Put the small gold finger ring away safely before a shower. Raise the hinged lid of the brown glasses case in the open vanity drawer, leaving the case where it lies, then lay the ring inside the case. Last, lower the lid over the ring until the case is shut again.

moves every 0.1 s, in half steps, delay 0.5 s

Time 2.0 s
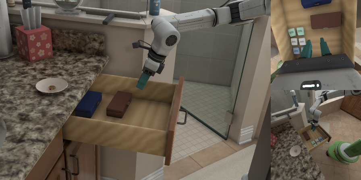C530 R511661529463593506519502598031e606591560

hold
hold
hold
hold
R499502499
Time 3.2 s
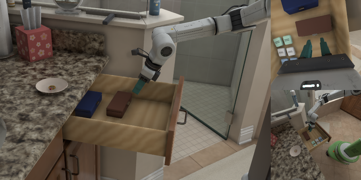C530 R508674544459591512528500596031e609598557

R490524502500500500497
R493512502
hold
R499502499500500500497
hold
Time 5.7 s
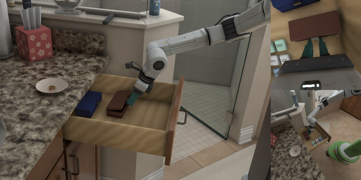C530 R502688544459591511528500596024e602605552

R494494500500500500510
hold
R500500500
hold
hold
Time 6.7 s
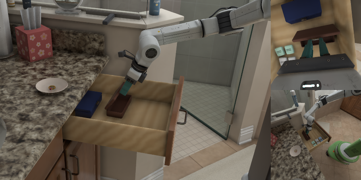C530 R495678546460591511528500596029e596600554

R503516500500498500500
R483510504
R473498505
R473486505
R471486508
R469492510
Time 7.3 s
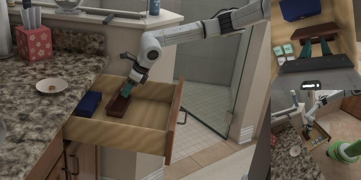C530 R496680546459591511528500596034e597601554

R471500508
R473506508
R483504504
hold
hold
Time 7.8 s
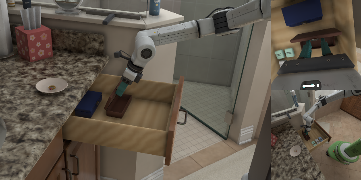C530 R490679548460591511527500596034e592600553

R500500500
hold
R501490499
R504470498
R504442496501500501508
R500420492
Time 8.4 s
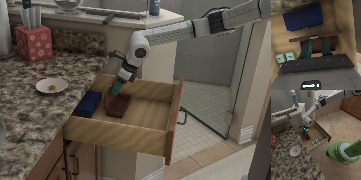C530 R485680549459591511527500596034e587600552

R484412480
R457416464499498501500
R437424450500496503500
R430430447500496503500
R428438445500496503500
R424444444500496503500
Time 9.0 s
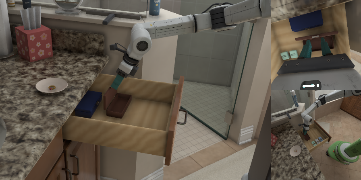C530 R486669548459590512527500596034e589595555

R419454440501496501500
R415462439501496501500
R414474437500496503500
R412480436502496504500
R415488436502496504500
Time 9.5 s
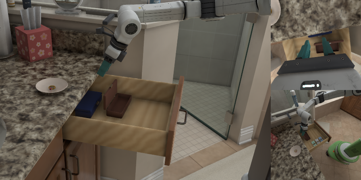C530 R471650536457590510524501597042e575586553

R417494437
R430500449500498503500
R449502461
R471502479
R487500491
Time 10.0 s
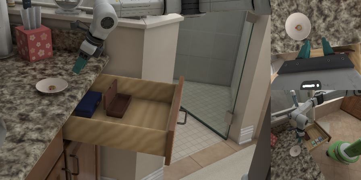C530 R448641521455589509521500598042e553580541

hold
hold
hold
hold
R490512502501498501500
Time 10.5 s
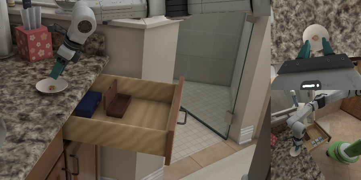C530 R432641509454588509519500598042e539578526

R479526502
R472540501
R472544501
R482540502
R490528502
R496520502
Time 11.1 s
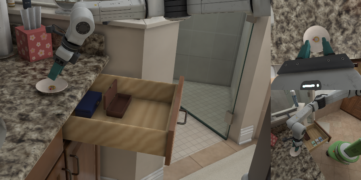C530 R431642509453588509519500598042e538578525

R497516500500500500494
R497510500
hold
R500502500
R500502500500500500494
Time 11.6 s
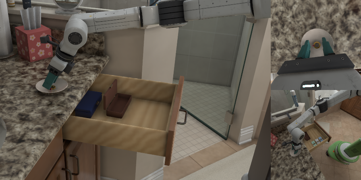C530 R426651509453588509518500598042e533582515

hold
R501502499500500500494
hold
R501502499500500500494
hold
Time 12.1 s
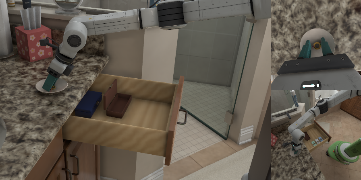C530 R425654509453588509518500598033e533583513

hold
R503482500
R507460501
R520434508
R537430515
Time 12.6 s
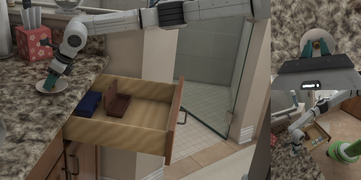C530 R425654509453588509518500598028e533583513

R562450533500502497500
R584482547498504496500
R595500557498504496500
R597506559498504496500
R597508557498504496500
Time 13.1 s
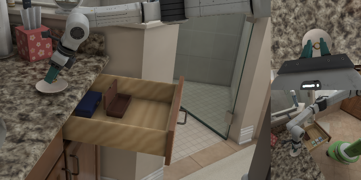C530 R428644510452587509519500598028e535580519

R596510555498504496500
R592520554498504496500
R587530553498504496500
R580544549500504497500
R571552544
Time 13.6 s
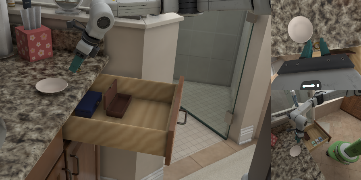C530 R450641523455589510522500598028e552579541

R561562534500502497500
R552568532
R545572528
R544574526
R541574524500502500500
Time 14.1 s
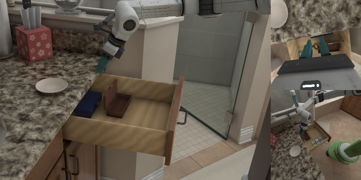C530 R472648536457590511525500597028e574583554

R538570524
R532558518
R523542513
R513522506
hold
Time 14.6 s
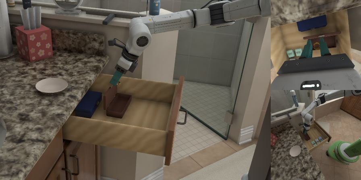C530 R485667544458590511526500597028e587593556

hold
hold
hold
hold
R500498500
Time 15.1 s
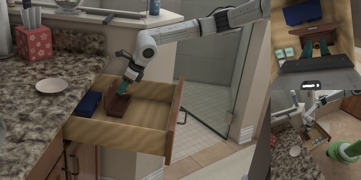C530 R491678547458590512526500596028e593599554

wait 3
R496516502499500499500
R493536502
R489554501
R489558501501502499500
R492554500
R494544503
R497534503
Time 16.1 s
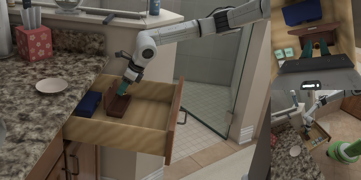C530 R491680548459590511526500596028e593599554

R497524500
R499512499
R500504500500500500514
hold
hold
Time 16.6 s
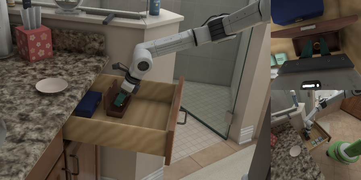C530 R489693548460591512527500596028e588606548

hold
hold
hold
hold
hold
R500476500
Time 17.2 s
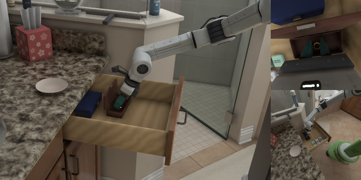C530 R488696548460591512527500596028e587607547

R501452499
R501426501
R500410500
R496404502
R486414503
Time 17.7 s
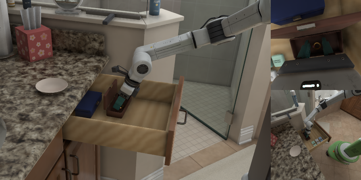C530 R488696548460591512527500596042e587607547

R465446509
R444480514
R440502515
R445506515
R461518510
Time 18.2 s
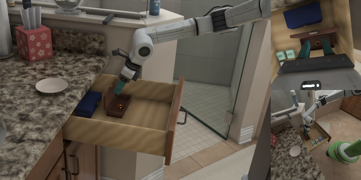C530 R488675548459591512527500596042e590598553

R480532504
R506524500
R524508495
R539500490
R549504485
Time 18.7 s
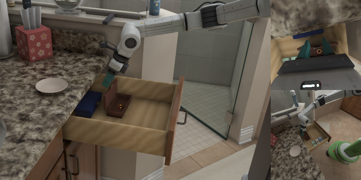C530 R476671552460591511527500596042e579595551

R552512485
R550520486
R545530487
R538536488
R527538492
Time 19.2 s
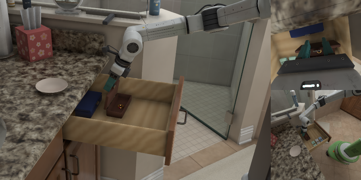C530 R479676551460591512527500596042e580597551

R518532495
R511528497
R507520498
R504512498
hold
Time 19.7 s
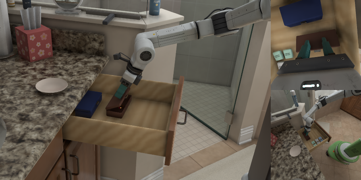C530 R490682548460591512527500596042e591601553

hold
R500482500
R503456500499500499540
R503420500500500500540
R507398498500500500540
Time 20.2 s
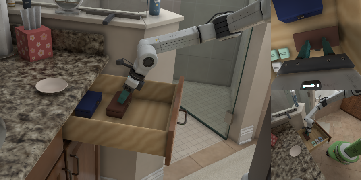C530 R493688547459591512527500596042e593604551

R511390497500500497540
R514396497498500496540
R513418495500500497540
R510442495499500499539
R507470498
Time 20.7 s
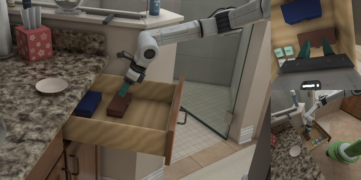C530 R493676547460591511527500596042e595600554

hold
hold
hold
hold
hold
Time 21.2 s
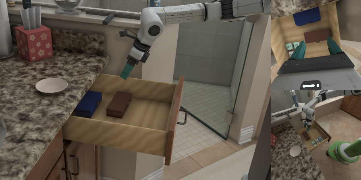C530 R496656546461591511527500596073e598588560

hold
hold
hold
hold
hold
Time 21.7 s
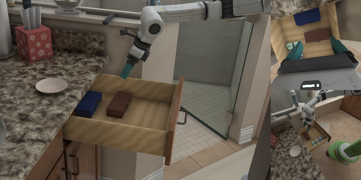C530 R497655546461592511527500596094e598588560

hold
hold
hold
hold
hold
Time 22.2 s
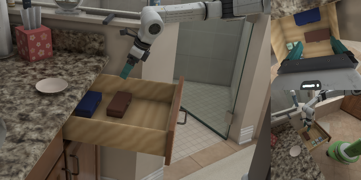C530 R497655546461592511527500596094e598588560

done
